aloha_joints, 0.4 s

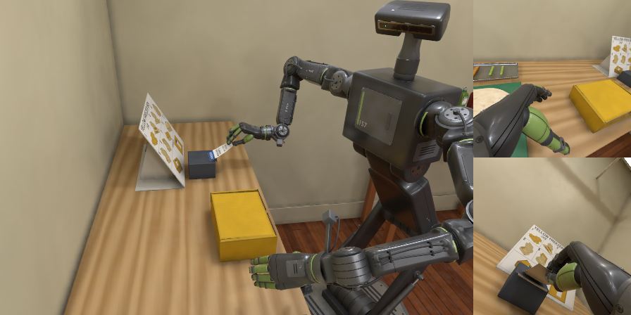R joints 18 90 -78 119 -62 -74 143, 396 -458 935, 78 -22 -59, 56 -15 81, 0, tips 15 40 124, 21 51 126, 4 52 125, -12 51 121, -28 49 109. L joints 65 52 -78 70 131 -45 -13, 564 215 932, -22 -67 -71, -95 31 0, 96, tips 15 12 123, 21 -106 124, 4 -107 125, -13 -107 122, -28 -104 102. Torso joints 454. Base. Camera 936 752 1565, -38 -80 -47, -91 41 2
[1.133, 0.912, -1.357, 1.230, 2.290, -0.787, -0.221, 1.00, 0.015, 0.012, 0.123, 0.021, -0.106, 0.124, 0.004, -0.107, 0.125, -0.013, -0.107, 0.122, -0.028, -0.104, 0.102, 0.306, 1.579, -1.365, 2.079, -1.085, -1.297, 2.498, 0.00, 0.015, 0.040, 0.124, 0.021, 0.051, 0.126, 0.004, 0.052, 0.125, -0.012, 0.051, 0.121, -0.028, 0.049, 0.109, 0.454, 0.000, 0.000, 0.000]

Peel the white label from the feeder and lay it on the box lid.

[1.134, 0.911, -1.357, 1.229, 2.289, -0.787, -0.221, 1.00, 0.015, 0.012, 0.123, 0.021, -0.106, 0.124, 0.004, -0.106, 0.126, -0.013, -0.107, 0.122, -0.028, -0.104, 0.102, 0.363, 1.700, -1.286, 2.280, -0.935, -1.250, 2.366, 0.00, 0.016, 0.048, 0.121, 0.020, 0.044, 0.123, 0.004, 0.050, 0.124, -0.012, 0.050, 0.121, -0.028, 0.049, 0.109, 0.454, 0.000, 0.000, 0.000]
